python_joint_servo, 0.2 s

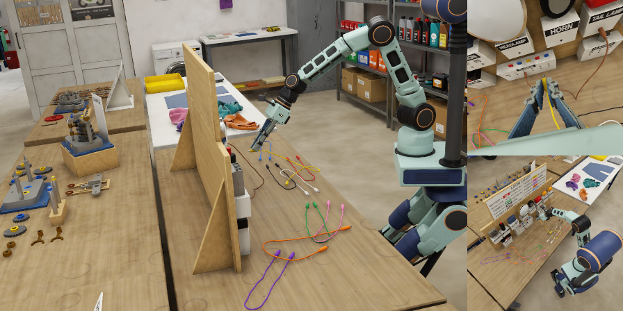R joints -30 19 -27 108 50 25 -56, 630 125 223, 57 24 -79, 39 -92 0, 10. Torso joints 293. Base. Camera 286 1905 855, 22 -91 -34, -97 -20 -10
arm.servo_j([-0.522, 0.338, -0.471, 1.887, 0.864, 0.430, -0.980])
arm.gripper.move(0.010)
torso.move(0.293)
base.move(0.000, 0.000, 0.000)

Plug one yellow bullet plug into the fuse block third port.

arm.servo_j([-0.513, 0.420, -0.391, 1.903, 0.964, 0.340, -1.037])
arm.gripper.move(0.000)
torso.move(0.294)
